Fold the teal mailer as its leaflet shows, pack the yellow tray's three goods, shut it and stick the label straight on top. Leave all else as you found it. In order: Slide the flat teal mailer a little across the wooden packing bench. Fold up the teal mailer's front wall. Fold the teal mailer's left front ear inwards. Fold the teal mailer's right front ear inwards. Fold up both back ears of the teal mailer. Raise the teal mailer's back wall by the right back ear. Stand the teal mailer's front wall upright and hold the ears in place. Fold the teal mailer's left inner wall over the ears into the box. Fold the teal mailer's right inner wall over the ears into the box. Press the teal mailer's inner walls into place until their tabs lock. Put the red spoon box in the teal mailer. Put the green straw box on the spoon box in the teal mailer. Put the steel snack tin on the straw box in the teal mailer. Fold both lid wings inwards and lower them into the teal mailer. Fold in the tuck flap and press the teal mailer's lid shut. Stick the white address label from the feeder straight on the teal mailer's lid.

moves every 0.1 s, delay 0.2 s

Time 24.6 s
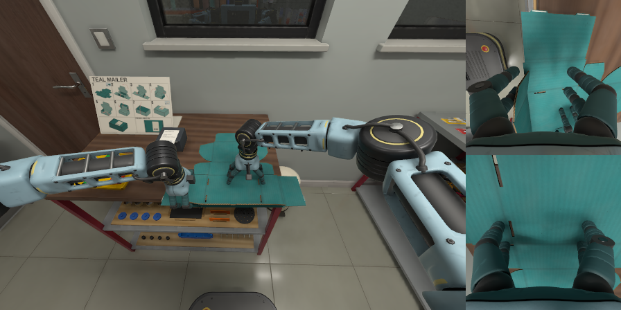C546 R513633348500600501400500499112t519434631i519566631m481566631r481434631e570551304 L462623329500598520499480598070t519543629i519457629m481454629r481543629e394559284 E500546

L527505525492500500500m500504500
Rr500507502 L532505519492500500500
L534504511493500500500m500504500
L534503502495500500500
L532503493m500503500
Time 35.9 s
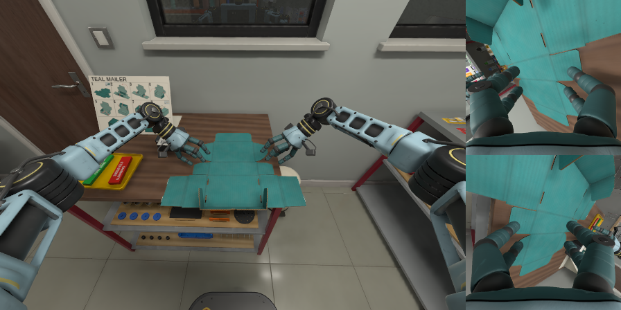C546 R539615359433574490430433474069t519457631i519543631m481543631r481457631e599562292 L466618360567573490430567525069t519543630i519457629m481457630r481543630e407571291 E500546

R506513501493514507500 L489507498493486493500
R503507500
hold
hold
hold
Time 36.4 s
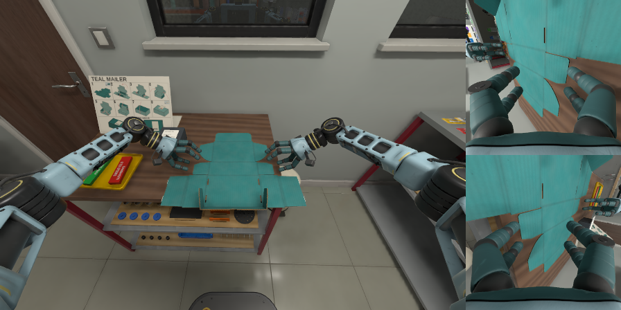C546 R542621361424564499436424500069t519457631i519543631m481543631r481457631e602567289 L460621360577564500436577500069t519543630i519457629m481457630r481543630e402575286 E500546

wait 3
R499498498 L501500498
hold
hold
R500499498
hold
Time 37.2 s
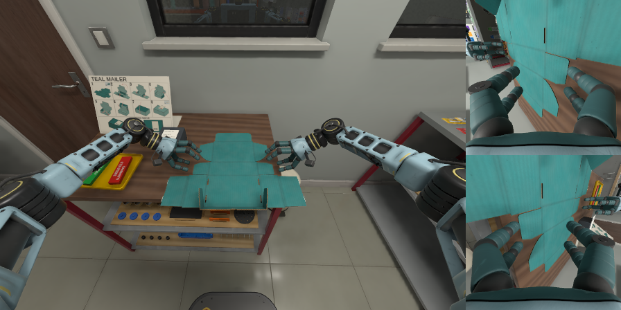C546 R542621361424564499436424500069t519457631i519543631m481543631r481457631e602566289 L460621360577564500436577500069t519543630i519457629m481457630r481543630e402575286 E500546

hold
R497506499 L504505499
R493511499 L508511499501499500500
R491513500 L510512499
R491510500 L510510499
R491505499 L509505499
R492501499 L508502498
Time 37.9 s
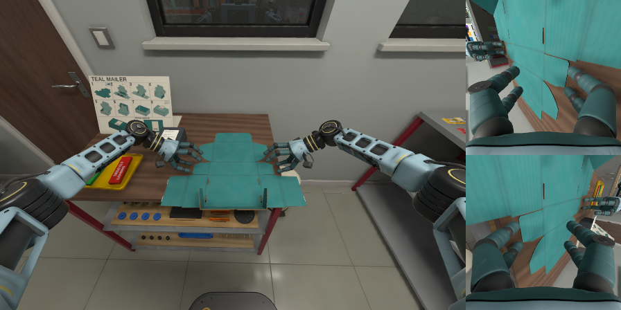C546 R540624361423564499436423500069t519457631i519543631m481543631r481457631e601568289 L463624360577564501436577500069t519543630i519457629m481457630r481543630e403576286 E500546

R493500498 L506500499
R495499499 L504498499
R496496499 L503495499
R496491499 L503491499
R495485499 L504485499t500500499
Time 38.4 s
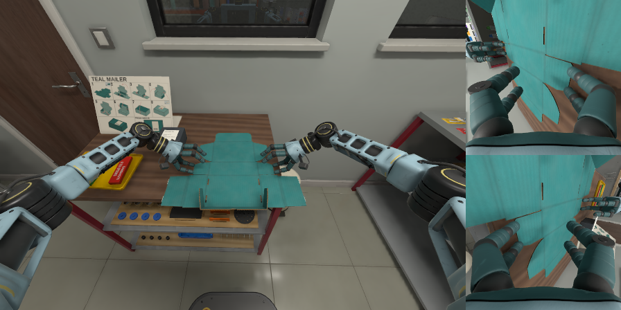C546 R538625361424565499435424500070t519457631i519543631m481543631r481457631e600568290 L465625360576565501435576500070t519543630i519457629m481457630r481543630e403576287 E500546

R494480499t500501501r500501501 L506480499r500499499
R491478498 L509477499
R489477499t500503501 L512477499t500498500r500497500
R486478499t500504500r500504500 L514478499t500497500r500496500
R483480499t500505500r500505500 L517480499t500496501
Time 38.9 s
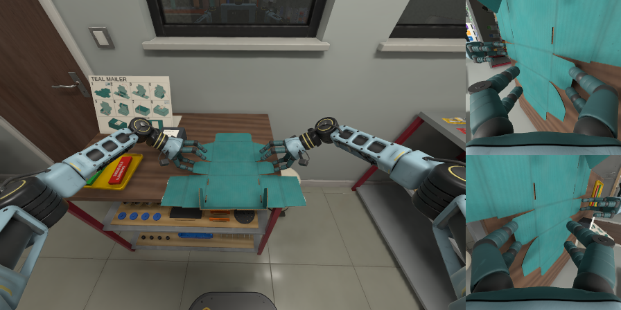C546 R536619361424565499435424500073t519454631i519543631m481543631r481454631e601565290 L466619360576565501435576500072t519546629i519457629m481457630r481546629e402574287 E500546

R479483499t500506500r500505500 L520483499t500495501r500495501
R476486499r500505500 L524486499
R472489499t500505500 L527489499r500496501
R470493499500500503500e490497507 L530492499500500497500r500498500
R469497499500500505500t500500501 L531496499499500495500r500501500
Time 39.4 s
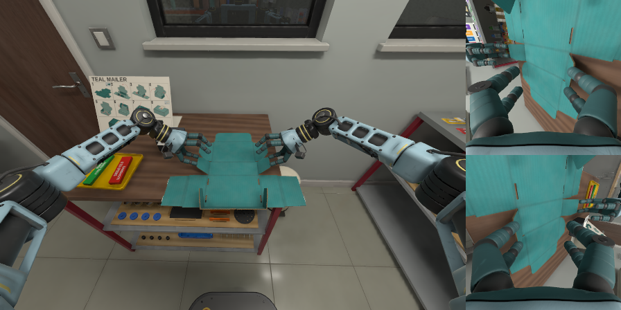C546 R530611361425566500434425500068t519459631i519543631m481543631r481459631e600562292 L473611361576565501435576500068t518541629i519457629m481457630r481541629e404572289 E500546

R470500499500500508500t500498501r500497501 L530500499499500493500t500503501
R471505499500500510500t500496501r500495501 L529505499500500491500r500504500
R473510499500500511500t500494500r500494500 L527510499500500490500t500505500r500505500
R477517499500500510500t500494500r500493500 L524516499500500489500t500506500r500506500
R481522499500500510500t500493500r500492500 L519521499500500490500t500507500r500506500
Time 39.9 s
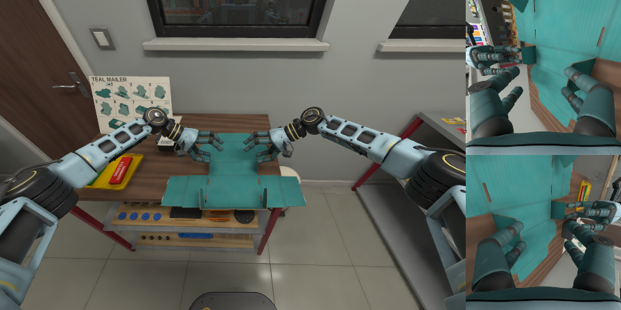C546 R518610361420560499440420500064t519462632i519543631m481543631r481462631e596564294 L484610361580560500440580500065t518538630i519457629m481457630r481539629e408574291 E500546

R486524499500500509500t500492500r500492500 L514524499500499490500t500507500r500507500
R490523499500501509500t500494499r500495500 L510522499500499491500t500505500r500503500
R492519499501501507500t500496499 L508519498r500499500
R493516498t500498499 L506516498501500496500t500502499r500499500
R495511499r500501500 L505511499t500501499r500499500
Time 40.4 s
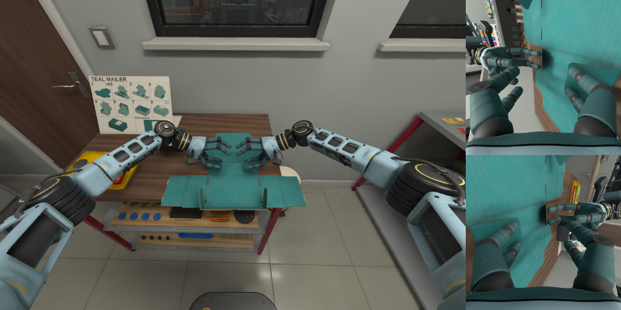C546 R511618360413549499451413500072t519455631i519543631m481543631r481455632e592572294 L491618360587549500451587499072t518545630i519457629m481457630r481544629e413581290 E500546

R498504499500500500500t500501500 L501505500
R505494499500500498500r500502500 L495494499500500502500t500499500
R511484498500500495500 L488483499500500505500
R521477499500500491500t500501501 L479477499500500510500t500499500
R528477498500500487500 L472477499500500513500
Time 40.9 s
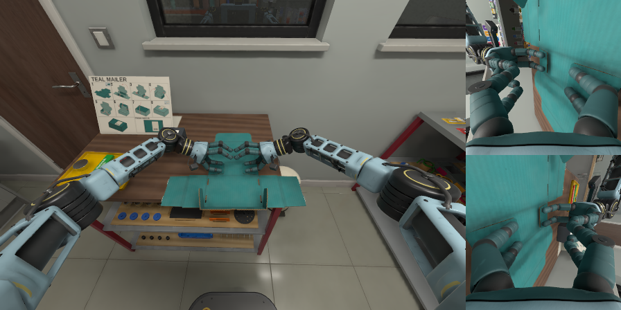C546 R510621360412548500452412500071t519455631i519543631m481543631r481456632e592573294 L492621360588547500453588500071t518545629i519457629m481457630r481544629e413582290 E500546

R536485498500500485500t500501500 L464486498500500515500
R539494499500500486500 L461495499500500514500t500499500
R531500499500500490500 L469500499500500510500
hold
hold
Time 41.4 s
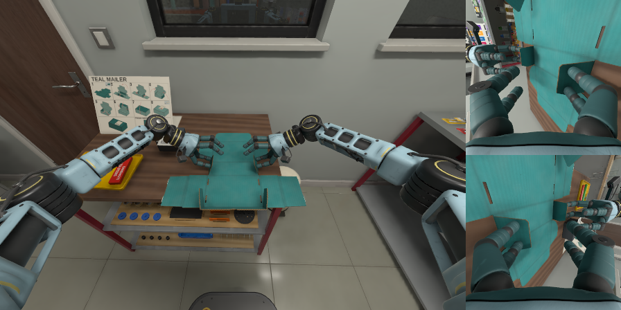C546 R523615361421561500439421500070t519456631i519543631m481543631r481456632e598564292 L480615360579562501438579500070t518544629i519457629m481457630r481543629e406574289 E500546

R502500499
hold
hold
hold
R500497499501500494500t500511500i500490500m500490500r500510500 L498493494500500506500t500510502i500489502m500489502r500510502
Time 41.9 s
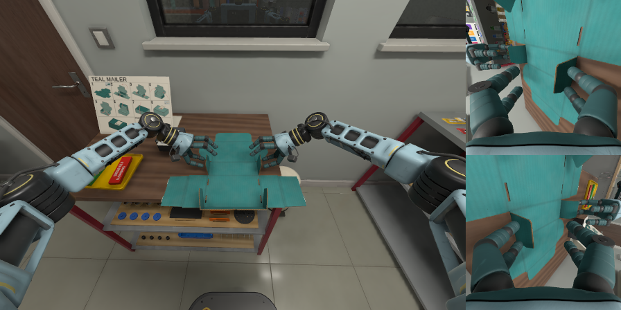C546 R526615360423564500436423500070t519457631i519543631m481543631r481456632e599564292 L476615360577564501436577500070t518543629i519457629m481457630r481543629e405574289 E500546

R501495499501500488500t500512500i500488500m500488500r500511500 L497486488500500512500t500514502i500485502m500485502r500515502
R501491498502501479500t500511500i500489500m500489500r500511500 L502480479500500522500t500512501m500487501
R502489498503501472500i500495500m500495500r500505500 L510479472500500529500e497464507
R503488498504502468500t500501500 L523484467500500534500t500502500r500502500
R503488499505502466500t500505499i500492498m500492498r500507498 L534491465500500536500
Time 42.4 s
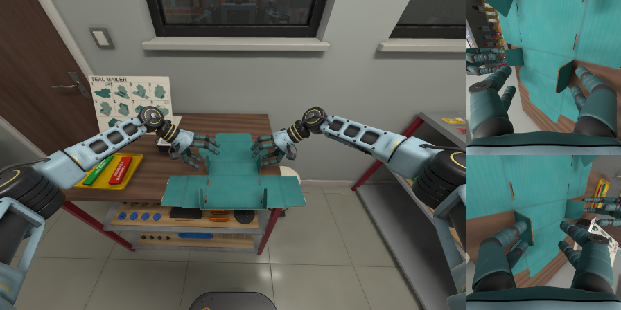C546 R526614360436577501423436499046t519469631i519531631m481532631r481467632e598557293 L477611355563577500423563500098t518557631i519443631m481443631r481558631e403567289 E500546

R504489499505502465500t500501500i500499500m500498500r500502500 L541496465500500536500
R503491499505502464500r500501500 L544500466500500536500
R502496500505502464500e460467514 L541506468500499535500
R500502501504502466500t500499500m500501500 L536516472501499532500
R497512501503502475500 L526533479501499523500
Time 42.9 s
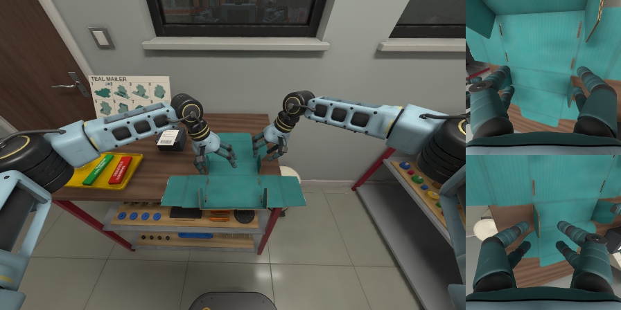C546 R528611360477597508403478498043t519471631i519529631m481529631r481470631e589543297 L491610342520598500402520499100t518558631i519442631m481442631r481558631e417554299 E500546

R493519500502501485500 L516549487
R493517499 L508552493
R495511499 L503547496
L501536498
L500528498
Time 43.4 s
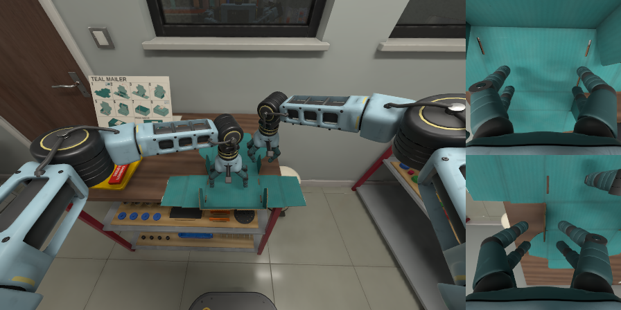C546 R527616361500599511400500499044t519470631i519530631m481530631r481470631e578541300 L497626337499600500400499498100t518558631i519442631m481442631r481558631e431558302 E500546

L499520499
L500514499
L499510499
hold
hold
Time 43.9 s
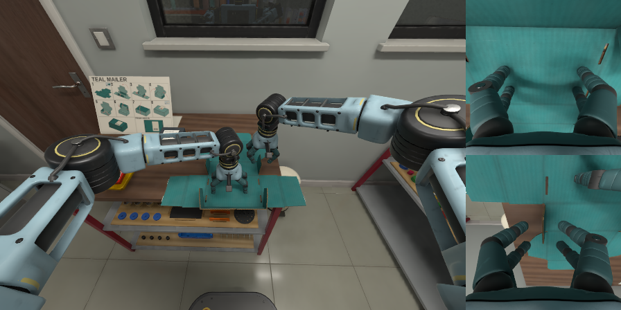C546 R527616361500599512400500499044t519470631i519530631m481530631r481470631e578541302 L498633338500600501400500499100t518559631i519442631m481442631r481559631e431561303 E500546

Lt500499501
hold
Lr500499500
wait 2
R500500502
Li500499500
Lm500499500
Lr500499501
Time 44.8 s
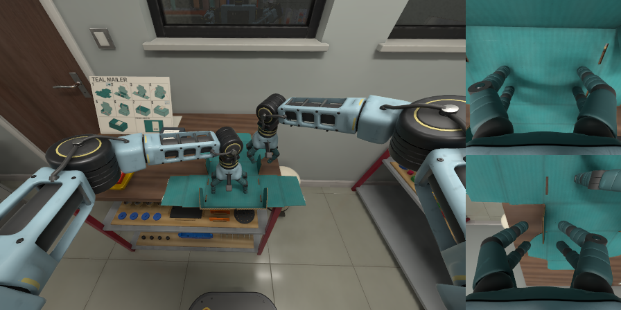C546 R527617362500599512400500499044t519470631i519530631m481530631r481470631e578541302 L497632338500600500400500498100t518558631i519442631m481442631r481558631e431561303 E500546

Lt500499501
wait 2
R500509500
R500517500 Lr500498500
R500522500 Lt501498500i500500501
R500520500
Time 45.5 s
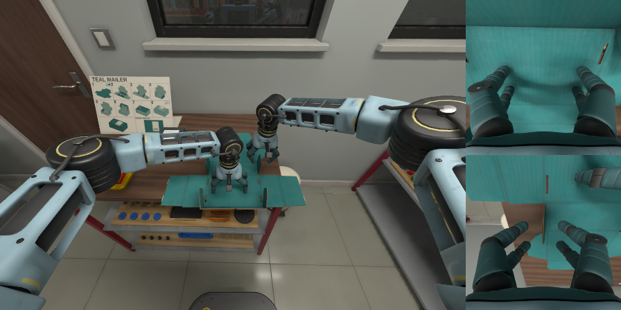C545 R527618362500599511400500499044t519470631i519530631m481530631r481470631e577542302 L497632338500600500400500498100t518558631i519442631m481442631r481558631e432561303 E500546

R500513500 Li500500501
L500510499500500500500
hold
hold
Lt500499501r500499501
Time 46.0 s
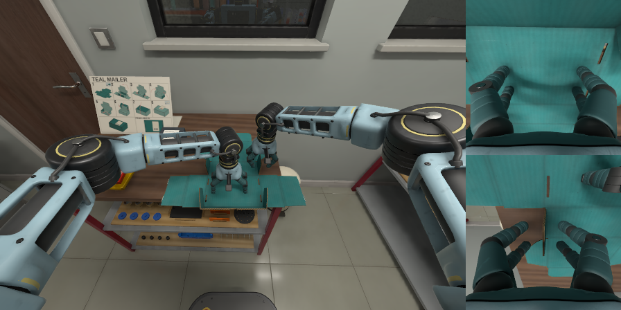C546 R528624362500599511400500499044t519470631i519530631m481530631r481470631e577545303 L497632338500600500400500499100t519558631i519442631m481442631r481558631e432561303 E500546

Lm500500501
Rm500491501r500509501
Rm500485497r500515497
Rm500485496r500515496 Lt500499500
Rm500485495r500515495
Rm500488497r500513496 Lm500500499
Rm500489497r500511497
Rm500490497r500510497 Li500500499
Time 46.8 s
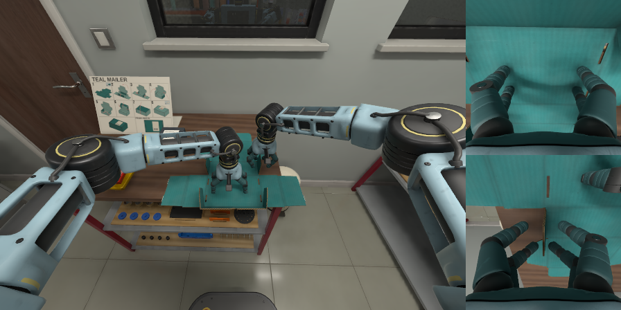C545 R528624362500599512400500499044t519470631i519530631m481512627r481488628e577545303 L498632338500600500400500499100t519558631i519442632m481442632r481558631e431561303 E500546

Rm500489496r500511496
hold
hold
R499499499502500500500 Lt500498501i500500501
R499498497505501500500 Lr500498500
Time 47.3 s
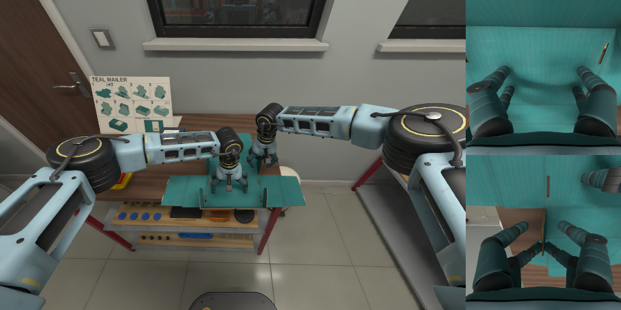C545 R528623362500599512400500499044t519470631i519530631m481507627r481493627e577545303 L497633338500600501400500499100t519558631i519442630m481442631r481559631e432561303 E500546

R499496493510500500500 Lm500500501
R499495489513500500500
R499494486516500500500
R499494484516500500500
R499495483510500500500
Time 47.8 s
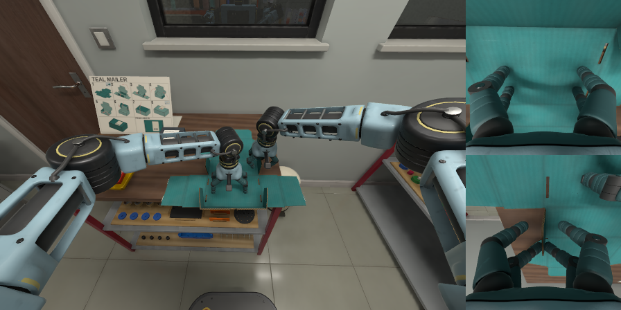C546 R527622360500597524400500499044t519470631i519530631m481507628r481493628e582540300 L497632338500600500400500499100t519558631i519442631m481442631r481558631e432561303 E500546

R499495482503500500500 Lr500498501
R498495482496500500500 Lt499498501
R498496482493500500500
R498497482491500500500e500496499
R499499483491500500500
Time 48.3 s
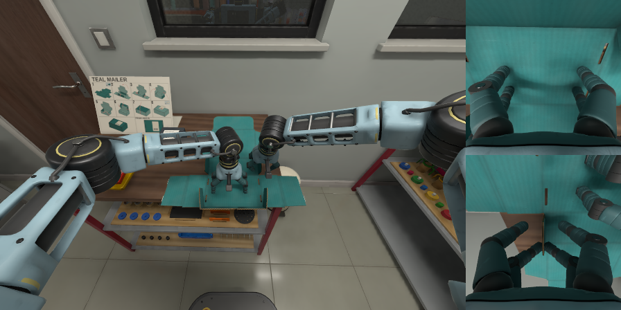C546 R527620354500595530400500499044t519470631i519530631m481507628r481493628e585536298 L497632338500600500400500499100t519558631i519442631m481442631r481558631e432561303 E500546

R499500483490500500500
R500501483490500500500
R500502483490500500500
R500504483490500500500
R500505483490500500500
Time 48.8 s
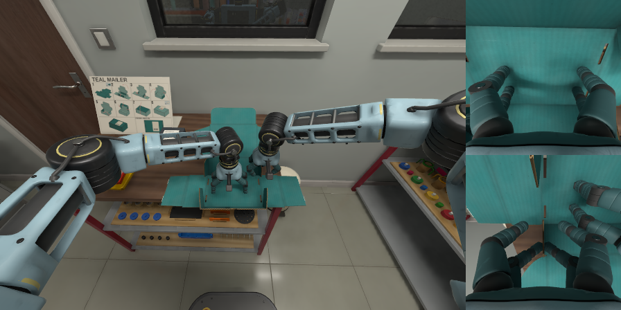C546 R527619347500598519400500500044t519470631i519530631m481507628r481493628e586536298 L497633338500600500400500498100t518558631i519442631m481442631r481558631e432561303 E500546

R500506484490500500500 Lt500497500
R500507485490500500500
R500508486490500500500
R500508488491500500500
R500508490492500500500 Li500501501
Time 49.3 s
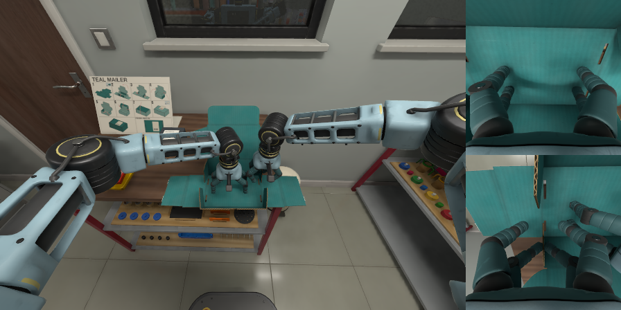C545 R527621341500600508400500500044t519470631i519530631m481507628r481493628e586537298 L497633338500600500400500499100t518558631i519442631m481442631r481558631e432561303 E500546

hold
R500504496
Lt500498501m500501500
hold
hold
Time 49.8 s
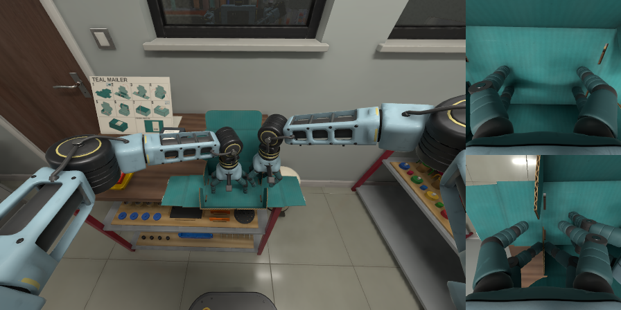C545 R527622339500600502400500500044t519470631i519530631m481507628r481493628e586539299 L497633338500600500400500499100t518558631i519442631m481442631r481558631e432561303 E500546

R500502500 L500503497t500492500i500506500m500506500r500493500
L500494494t500487500i500512500m500512500r500487500
L501481490t500487500m500513500
R500501500 L502466487t500494501i500513499m500512499r500489499
L502456484t500496498i500505500m500505500r500495499
L502455480t500498500i500501500r500498500
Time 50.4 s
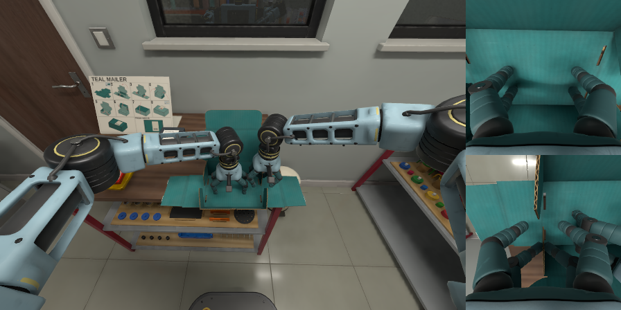C546 R526622338500600501400500500044t519470631i519530631m481507627r481493627e586538298 L498630336500600500400500499079t518546631i519451631m481452631r481547631e430559302 E500546

L502462473497502500500t500487499i500516500m500517500r500484500
L502470466495504500500t500499499i500502498m500502498r500499499
L502480458492505500500
R500503498 L501487454491506500500
L501492452490506499500m500496500
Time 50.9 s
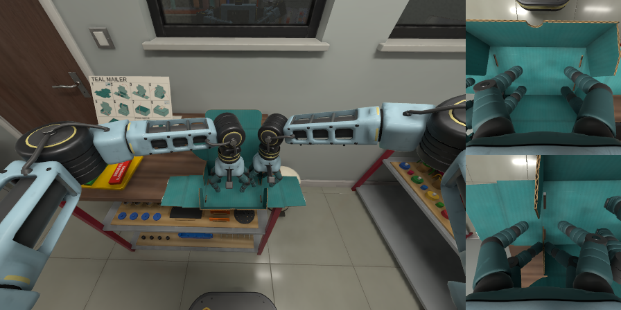C546 R527622338500600501400500500044t519470631i519530631m481507627r481493627e586538298 L499615326500600498400500501063t518540630i519461630m481462630r481538630e426553302 E500546

R500503497 L501494451490506499500i500499500
L501496451490507499500m500499500
R500503498 L501500453491506500500
R500503498 L504510462495503500500e503487500
Re497502502 L507522472500499500500e520443498
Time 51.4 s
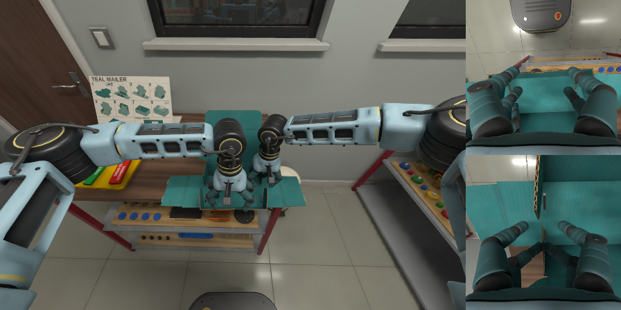C546 R527622338500600501400500500044t519470631i519530631m481507627r481493627e586538298 L499612308501599486400502509070t518543629i519457629m481457629r481543629e424553301 E500546

L506529486504495501500e534418493
L503528497506494501500e542417488
L499521504506494501500e535442487
L498511505504496500500e521469491
Le509487495
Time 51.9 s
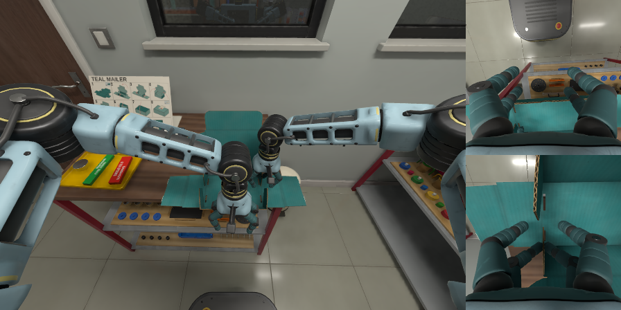C546 R526622338500600501400500500044t519470631i519530631m481507627r481493627e586538298 L502620299500599487400501507070t518543629i519457629m481457629r481543629e435530299 E500546

hold
hold
hold
L500500505
L499499510501499500500
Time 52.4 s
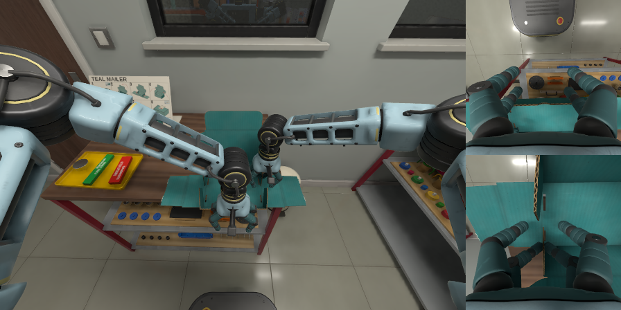C546 R526622338500600501400500500044t519470631i519530631m481507627r481493627e586538298 L501622300500599490400501505070t518543629i519457629m481457629r481543629e437526298 E500546

L499498514503498500500
L500496516505497500500
L501496517506496500500e510487495
L501497517507495500500e515482492
L500498516506496500500e516481491
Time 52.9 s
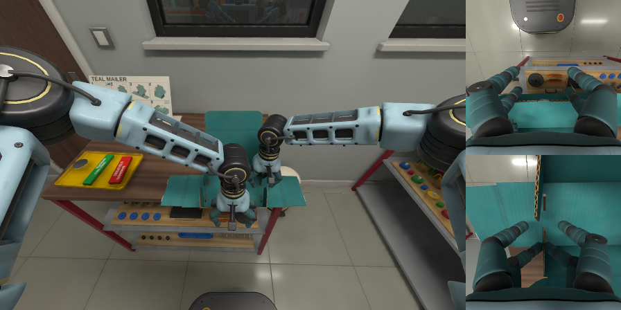C546 R526622338500600501400500500044t519470631i519530631m481507627r481493627e586538298 L501621305500600493400500502070t518543629i519457629m481457629r481543629e438525297 E500546

L500499513505497500500e512487493
hold
hold
hold
hold
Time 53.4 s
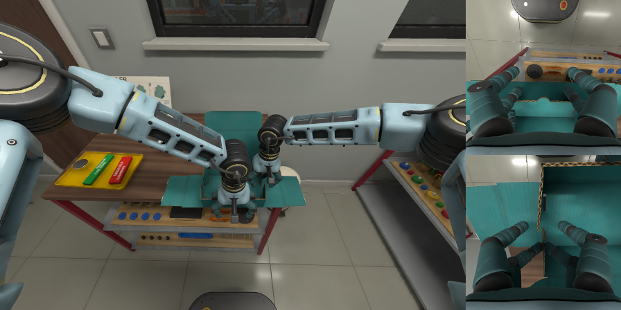C546 R526622338500600501400500500044t519470631i519530631m481507627r481493627e586538298 L501620310500600499400500498070t518543629i519457629m481457629r481543629e442519295 E500546

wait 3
L499500500
Lm500501501
hold
hold
Rt500515501i500491501m500487494r500513494
Rt500516500i500485497
Rt500517499i500485497
Rt500517496i500485495 Lm500502500
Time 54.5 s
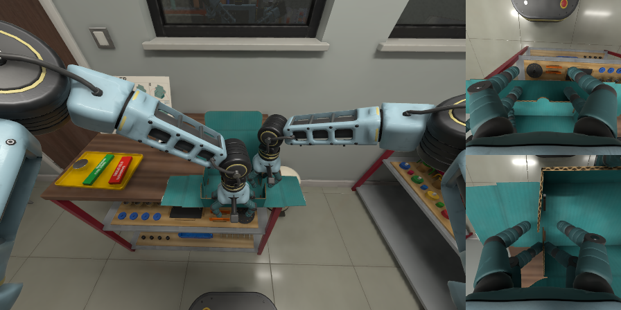C546 R526622338500600501400500500026t519481632i519523631m481507627r481493627e586538298 L501620310500600500400500498070t518543629i519457629m481456630r481543629e442519295 E500546

Ri500486495
Ri500487495
Rt500506498i500487494
Rt500509497i500486493
Lm500502499
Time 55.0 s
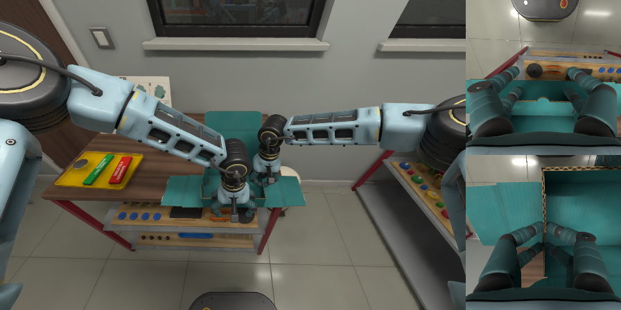C546 R526622338500600501400500500000t519495629i519509627m481507627r481493627e586538298 L501620310500600500400500498070t518543629i519457629m481457630r481543629e442519295 E500546

Rt500506497
Rt500508495
Rt500511493
Rt500514492
Rt500516490
Rt500518489 L495503496499502499500t500492490i500514484m500513484r500486484
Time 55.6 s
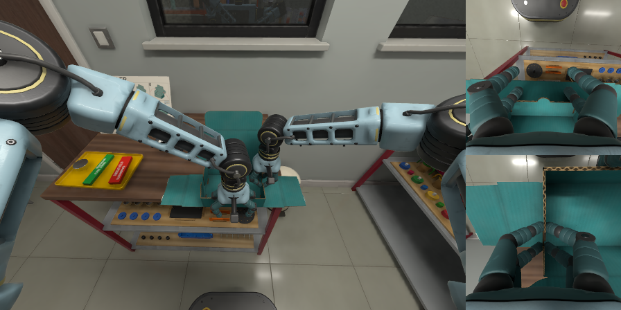C546 R526622338500600501400500500000t519496629i519509627m481507627r481493627e586538298 L501620310500600499400500498070t518543629i519457629m481458629r481543629e442519295 E500546

R500502500500500500500 L486508488496507498500t500487487i500513489m500511489r500487489
L473520484495509494500t500493499i500510499m500509499r500490499
R500503500 L458535485496507490500t500489496i500516495m500516495r500484495
R499503501499499500500 L448549490498503486500t500498494i500501494m500502494r500500494
R497504501 L442557495501499483500t500501494i500496494m500496494r500504494e444530501
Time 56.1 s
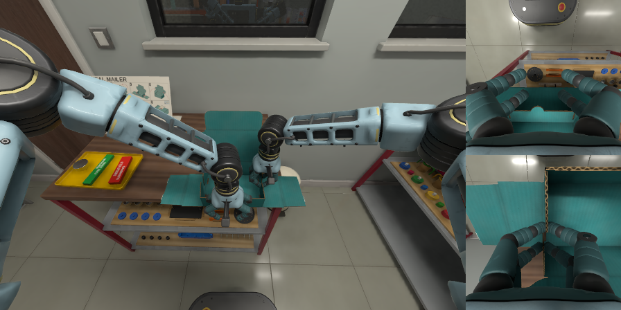C546 R526622338499600502400499500000t519498628i519511628m481507627r481493627e586538298 L495626307505600496400505505042t518531622i519472622m481472621r481528622e435522296 E500546

R495504500499498500500 L441560497502496482500t500501495i500495495m500495495r500504495e432544496
R493505500499498500500 L441560498502495482500t500497499i500503498m500503498r500497498e419560486
R491505500499497500500 L440555498503493480500t500489495i500515493m500515493r500485493e408569467
R490506500 L439545499503490476500t500498499i500503499m500503499r500497499e404569443
R491507500498498500500 L439533499504487471500t500496497i500507496m500506496r500493496e409569417
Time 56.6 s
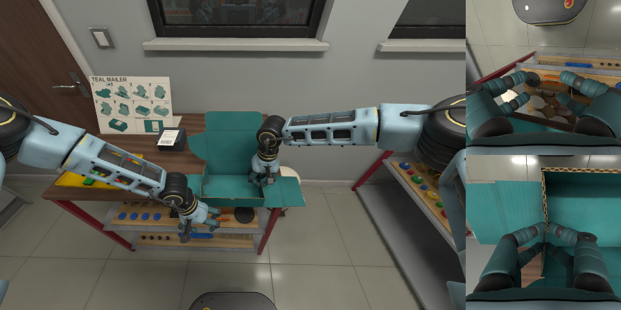C546 R525623338499600502400499497000t518498628i519511628m481507627r481493627e585539299 L473648306530595498405530502033t519525614i519476613m481476613r481524613e407540293 E500546

R492507500 L440522500504484468500t500505500i500492501m500492501r500508501e423564402
R495507500 L440514505505483466500e445556403
R497506501499499500500t501501500 L442510513506483465500i500493501r500507501e469545424
L450507522507485467500e488536454
L466503533509488470500e501530483
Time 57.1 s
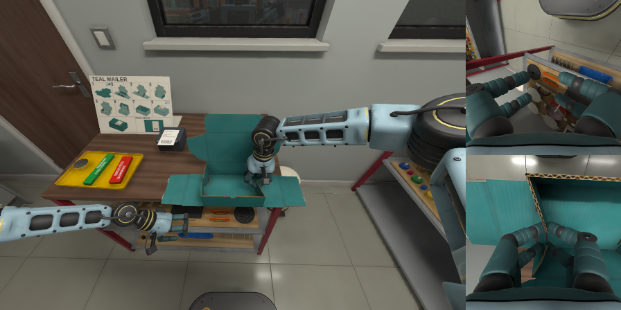C545 R522623338499600501400499495000t518497628i519511628m481507628r481493628e583539300 L453657307566574510427567486038t519528612i519473612m481473612r481527612e379564260 E500546

Rt502507498i500487494 L483500535508491476500
Rt502510496i500488494 L495499527506495485500
Rt501514494m500486493
L503499505502499497500
hold
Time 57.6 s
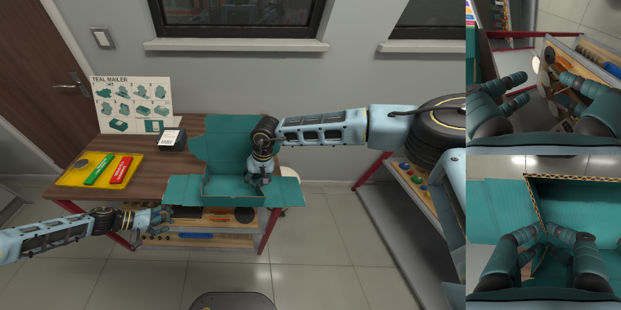C546 R522624339500600501400500495000t519496629i519510628m481507628r481493628e582540300 L444658317583551523451586486040t519528612i519472612m481472612r481528612e380573257 E500546

hold
hold
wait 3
L502500500
hold
hold
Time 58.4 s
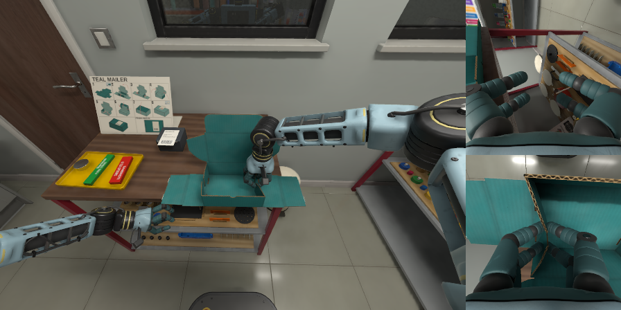C545 R522624339500600501400500495000t519497629i519511628m481507628r481493628e582540300 L444658318583550524452587486040t519528612i519472612m481472612r481528612e380574257 E500546

hold
L500491501500501501500
L500482503499502501500
L499473503499503500500
L500468502500505500500
L502462501500508500500
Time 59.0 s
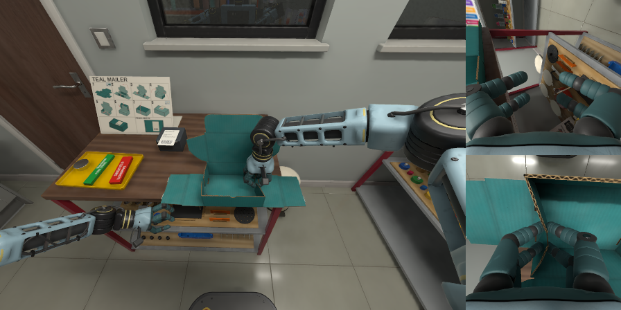C546 R522624339500600501400500495000t519497629i519511628m481507628r481493628e582540300 L444655318583550523451586487040t519528612i519472612m481472612r481528612e380571256 E500546

L505457500500511500500
L510454500500514500500
L515453500500516500500m500499501
L520453500500519500500
L526453502500520500500
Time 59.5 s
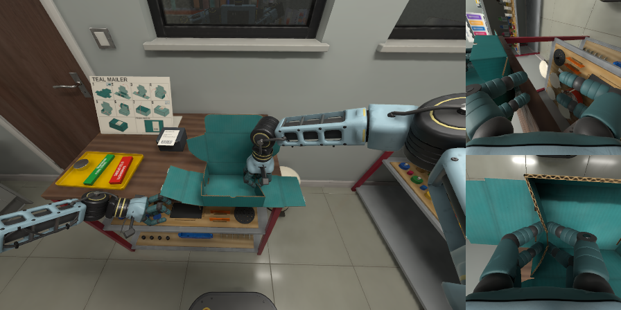C545 R522624339500600501400500495000t519497629i519511628m481507628r481493628e582540300 L446640318585550512450586493040t519528612i519472612m481472612r481528612e378565255 E500546

L534455514500517500500
L541458529
L545464547500504501500
L547470557500498503500e527498550
L546476546500495506500e524492542
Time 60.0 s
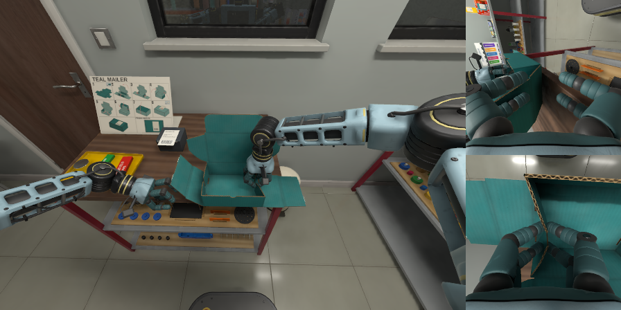C545 R522624339500600501400500495000t519497629i519511628m481507628r481493628e582540300 L457622323586551494450586504040t519528612i519472612m481472613r481528612e381564265 E500546

L546482527500494509500m500499500
L542492510501495516500
L537501502501497523500m500499500
L528508500502498528500
L521512499502499531500
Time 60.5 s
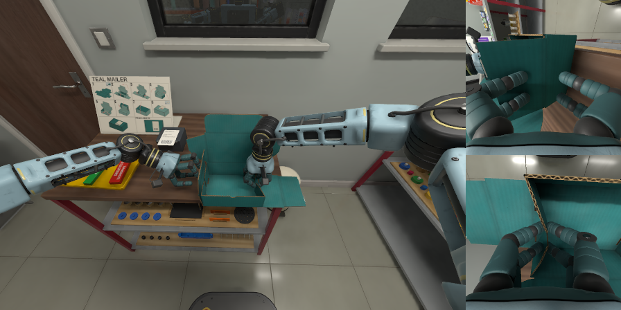C546 R522624338500600501400500495000t519497629i519511628m481507628r481493628e582539300 L474615337580561498439580501040t519528612i519472612m481473612r481528612e390559279 E500546

L514516499504498532500i500499501m500497501
L508519499506496532500
L504521501509495529500
L502521503510495525500i500498501m500499500
L501522505511496523500
